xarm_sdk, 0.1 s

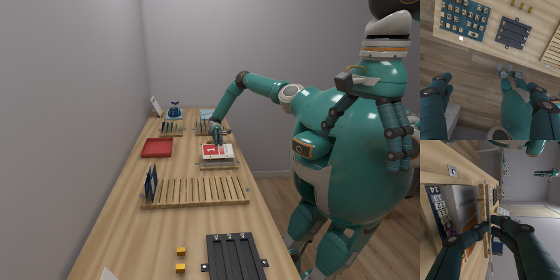R 300 -438 85, 27 94 -21, 4 20 98, 0, tips 0 -8 144, 12 6 146, -12 6 146. L 328 292 407, 0 0 -100, 0 -100 0, 126, tips 0 75 145, 12 -74 147, -12 -74 147. Base. Camera 707 560 580, -31 -86 -40, -94 34 0
right.set_servo_cartesian([299.5, -438.1, 85.2, 101.9, 1.2, 164.2])
right.set_gripper_position(0)
right.move_thumb(0.0, -7.9, 144.4)
right.move_index(11.5, 6.1, 145.7)
right.move_middle(-11.5, 5.6, 146.4)
left.set_servo_cartesian([327.7, 292.2, 406.6, -180.0, 0.0, 0.0])
left.set_gripper_position(850)
left.move_thumb(0.0, 75.1, 145.4)
left.move_index(11.5, -74.1, 146.5)
left.move_middle(-11.5, -74.1, 146.5)
base.move(0.0, 0.0, 0.0)

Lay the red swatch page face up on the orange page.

right.set_servo_cartesian([300.3, -435.4, 80.5, 101.9, 1.1, 164.2])
right.move_thumb(0.0, 5.9, 137.4)
right.move_index(11.5, -3.0, 141.7)
right.move_middle(-11.5, -6.1, 141.2)
left.set_servo_cartesian([327.9, 292.0, 406.6, -180.0, 0.0, 0.0])
base.move(0.0, -0.2, 0.0)
